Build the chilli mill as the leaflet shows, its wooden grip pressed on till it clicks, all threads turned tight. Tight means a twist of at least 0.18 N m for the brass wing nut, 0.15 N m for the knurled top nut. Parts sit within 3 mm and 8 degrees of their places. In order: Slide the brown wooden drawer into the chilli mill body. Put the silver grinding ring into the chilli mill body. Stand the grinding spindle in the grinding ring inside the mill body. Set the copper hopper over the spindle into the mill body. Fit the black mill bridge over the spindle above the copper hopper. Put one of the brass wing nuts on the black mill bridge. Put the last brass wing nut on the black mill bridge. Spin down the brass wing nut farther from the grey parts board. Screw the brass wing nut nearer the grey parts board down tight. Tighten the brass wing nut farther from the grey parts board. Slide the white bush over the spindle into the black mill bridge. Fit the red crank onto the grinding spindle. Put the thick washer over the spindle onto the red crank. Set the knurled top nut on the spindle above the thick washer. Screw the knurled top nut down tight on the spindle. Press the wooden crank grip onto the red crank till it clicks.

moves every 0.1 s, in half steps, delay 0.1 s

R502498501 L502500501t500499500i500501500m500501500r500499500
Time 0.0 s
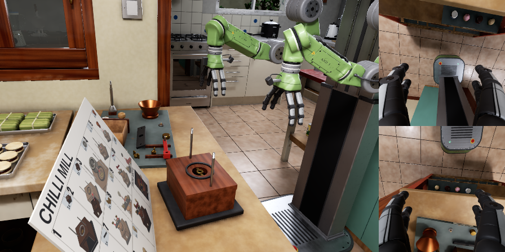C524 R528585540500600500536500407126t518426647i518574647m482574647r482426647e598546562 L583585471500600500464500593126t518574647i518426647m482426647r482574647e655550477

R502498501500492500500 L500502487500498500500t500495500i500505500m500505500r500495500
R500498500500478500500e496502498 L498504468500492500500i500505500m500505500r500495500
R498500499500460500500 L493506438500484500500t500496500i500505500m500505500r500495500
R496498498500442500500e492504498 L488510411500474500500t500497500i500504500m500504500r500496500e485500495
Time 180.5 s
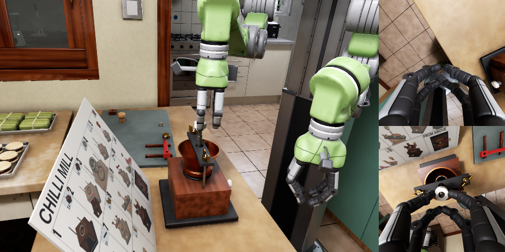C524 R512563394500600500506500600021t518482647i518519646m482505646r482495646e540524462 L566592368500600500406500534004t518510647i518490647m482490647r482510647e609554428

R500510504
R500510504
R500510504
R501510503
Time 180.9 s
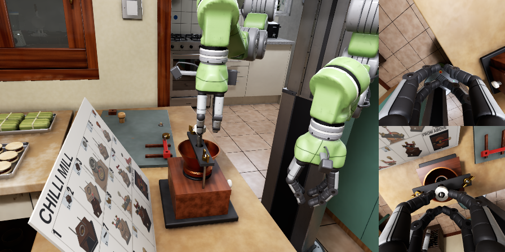C524 R512565394500600500506500600021t518482647i518519646m482505646r482495646e540526462 L566592368500600500406500534004t518510647i518490647m482490647r482510647e609554428

R501508503
R503510504
R503510504
R503510504
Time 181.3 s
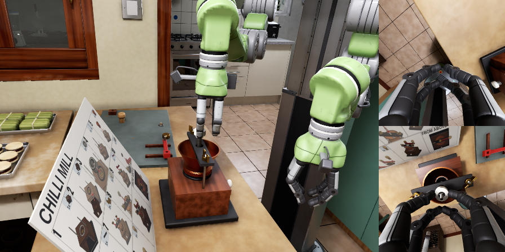C524 R512567394500600500506500600021t518482647i518519646m482505646r482495646e540528462 L567592368500600500406500534004t518510647i518490647m482490647r482510647e609554428

R500510504
R500510504
R501510503
R501510503
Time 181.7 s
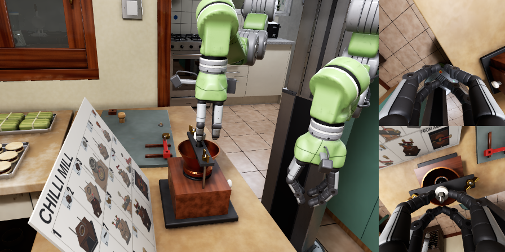C524 R512570394500600500506500600021t518482647i518519646m482505646r482495646e540529463 L566592368500600500406500534004t518510647i518490647m482490647r482510647e609554428

R503510504
hold
hold
hold
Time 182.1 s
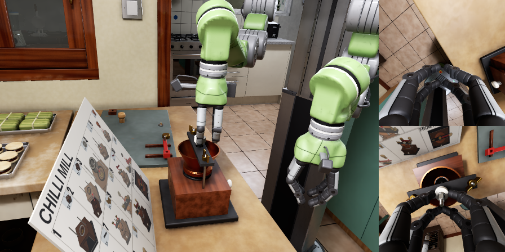C524 R512572394500600500506500600021t518482647i518519646m482505646r482495646e540531463 L566592368500600500406500534004t518510647i518490647m482490647r482510647e609554428

R501500503
R499504502
R499506502
R500508504
R500510504
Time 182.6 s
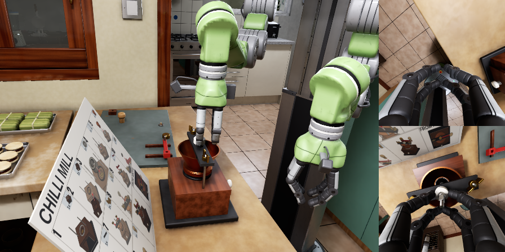C524 R512573393500600500506500600021t518482647i518519646m482505646r482495646e540532463 L566592368500600500406500534004t518510647i518490647m482490647r482510647e609554428

R500510504
R500510504
R501498503
hold
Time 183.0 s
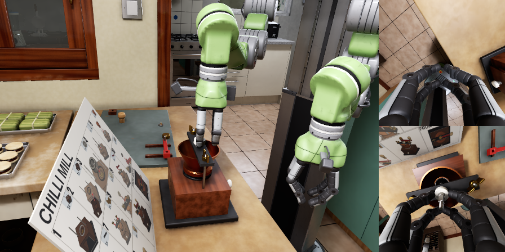C524 R512573394500600500506500600021t518482647i518518646m482505646r482495646e540532463 L567592368500600500406500533004t518510647i518490647m482490647r482510647e609554428

hold
hold
hold
hold
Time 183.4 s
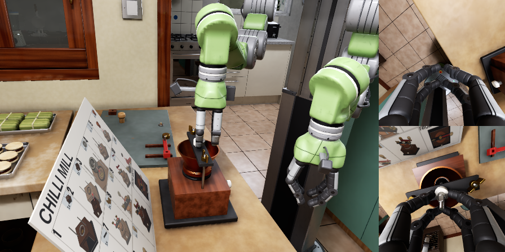C524 R512573393500600500506500600021t518482647i518518646m482505646r482495646e540532463 L566592368500600500406500534004t518510647i518490647m482490647r482510647e609554428

hold
hold
R500498504
hold
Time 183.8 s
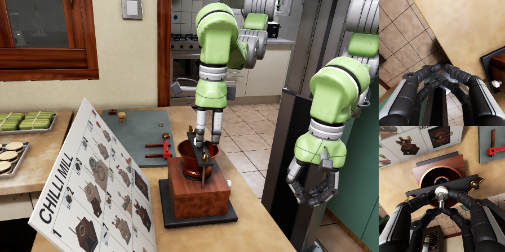C524 R512573393500600500506500600021t518482647i518518646m482505646r482495646e540532463 L566592368500600500406500533004t518510647i518490647m482490647r482510647e609554428

R502498505
R502500505
R502504505
R502506505
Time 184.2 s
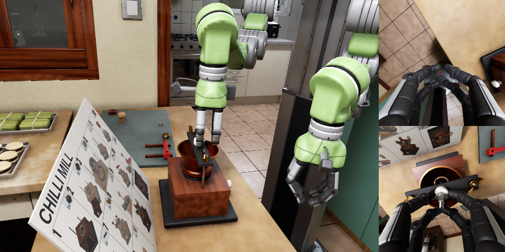C524 R512574394500600500506500600021t518482647i518518646m482505646r482495646e540532463 L567592368500600500406500534004t518510647i518490647m482490647r482510647e609554428

R503506504
hold
hold
Rt500512495i500484494m500486493r500514493
Rt500505498i500493498m500494497r500506497
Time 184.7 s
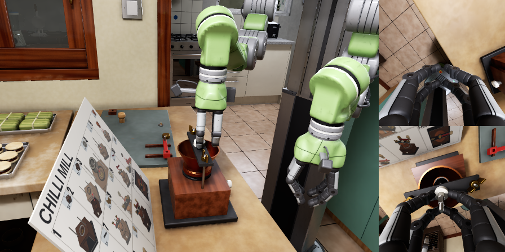C524 R512575394500600500506500600021t518482647i518518646m482506646r482495646e540533463 L566592368500600500406500534004t518510647i518490647m482490647r482510647e609554428

R500500504t500499500i500501500m500501500r500499500
Rt500499500m500501500r500499500
Rt500499500i500502500m500501500r500499500
Rt500498500i500502500m500502500r500498500
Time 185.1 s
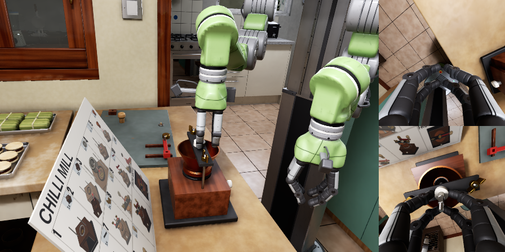C524 R512575394500600500506500600024t518480647i518520646m482508646r482493646e540533463 L567592368500600500406500533004t518510647i518490647m482490647r482510647e609554428

Rt500496500i500505500m500505500r500495500
Rt500489500i500511500m500516500r500484500
Rt500489500i500512500m500516500r500484500
Rt500490500i500511501
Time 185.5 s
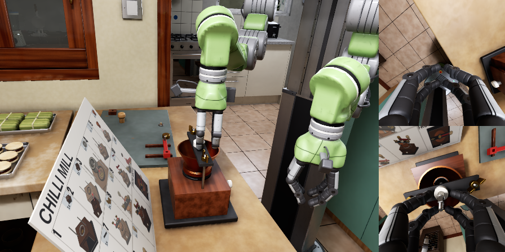C524 R512575394500600500506500600037t518473647i518526646m482517646r482483646e540533463 L567592368500600500406500533004t518510647i518490647m482490647r482510647e609554428

R501498503i500508501r500494501
R501490503t500503500i500498501m500503501
R501478503t500504500
R501468503t500505500i500495500r500499500
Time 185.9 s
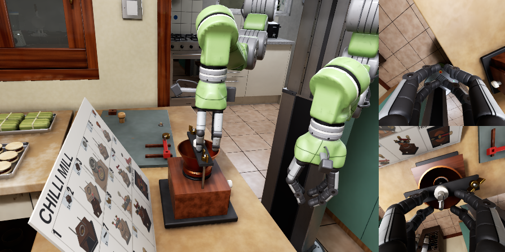C524 R512573394500600500506500600045t518469647i518530647m482526647r482474647e540532463 L566592368500600500406500534004t518510647i518490647m482490647r482510647e609554428

R502468505t500502500i500499500m500499500r500500499
R502478505t500506498i500490497m500490497r500509497
Rt500501500i500498500m500500499r500499500
Rt500502500i500497499m500498499r500502500
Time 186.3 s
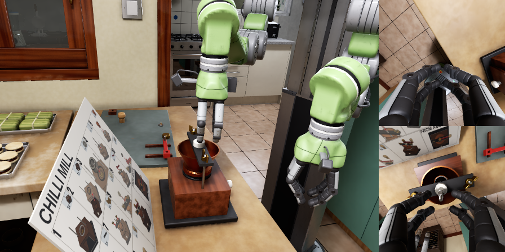C524 R512569394500600500506500600034t518474646i518524646m482521645r482478645e540529463 L567592368500600500406500534004t518510647i518490647m482490647r482510647e609554428

Rt500500501i500502501m500505501r500496501
Rr500497501
Rt500495502i500506502m500508502r500492502
Rt500482504i500520504m500520504r500480504
Rt500466503i500536503m500535503r500465503
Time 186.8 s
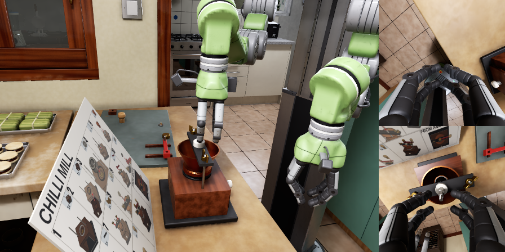C524 R512569394500600500506500600042t518471648i518528647m482529647r482471648e540529463 L566592368500600500406500534004t518510647i518490647m482490647r482510647e609554428

Rt500462499i500539499m500540499r500460499
Rt500472496i500529496m500529496r500471496
Rm500515496r500485496
Rt500495498
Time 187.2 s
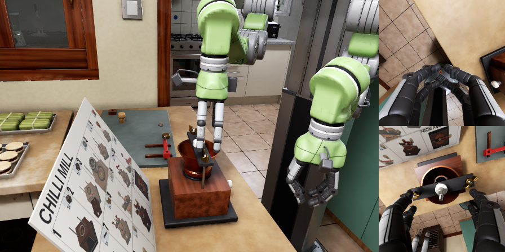C524 R512569394500600500506500600121t518431648i518568649m482568648r482432649e540529463 L567592368500600500406500534004t518510647i518490647m482490647r482510647e609554428

hold
hold
R484490519500508500500t500503500i500499500m500498500r500501500e493488510 Le499502497
R466486537500520500500t500512500i500493500m500492500r500507500
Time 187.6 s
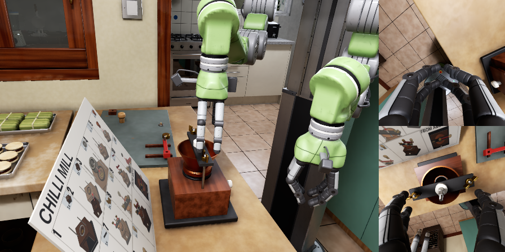C524 R512569394500600500506500600126t518426646i518573647m482573646r482427647e540528463 L567592368500600500406500534004t518510647i518490647m482490647r482510647e609554428

R444502564498540499500t500513500i500489500m500488500r500512500
R432530587500556500500t500510500i500490500m500488500r500511500
R428550600500570500500t500506500i500490499m500489500r500510499
R432562605501578498500t500504500i500490500m500488500r500510500
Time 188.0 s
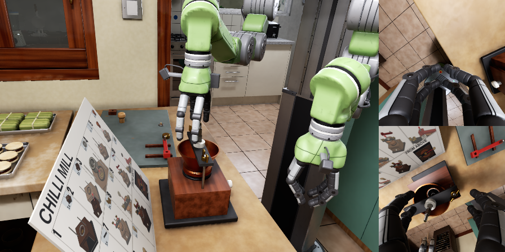C524 R500571408500600499536501593105t518441647i518561647m482560647r482439647e535536474 L566592368500600500406500533004t518510647i518490647m482490647r482510647e609554428

R441572609501582498500t500504500i500490500m500488500r500511500
R448576608502580501500t500505500i500489500m500488498r500512500
R459580609502578501500t500507500i500489498m500488493r500511497
R465580610503574499500t500508500i500489493m500487487r500511491
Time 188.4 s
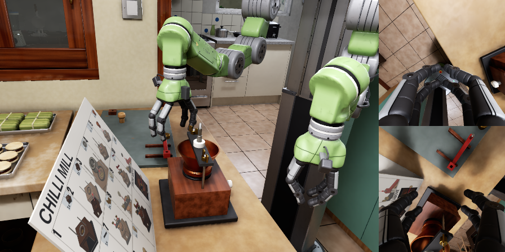C524 R490584427500600499577501564088t518446647i518550647m482547646r482451647e534548485 L566592368500600500406500534004t518510647i518490647m482490647r482510647e609554428

R474578610501564498500t500509499i500488487m500488487r500513485
R481572602500552500500t500509495i500488486m500490491r500511487
R489560572502532501500t500509492i500489491m500490496r500510493
R496546540502516501500t500509489i500490496m500491499r500510498
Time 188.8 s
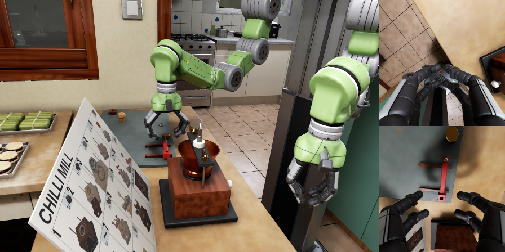C524 R483602451500600499598500519057t518459644i518532633m482529631r482469632e538564502 L566592368500600500406500533004t518510647i518490647m482490647r482510647e609554428

R499526515502506501500t500511489i500494499m500495500r500506500
Rt500509492i500494500m500497500r500505500
Rt500508496i500496500r500503500
Rt500507499
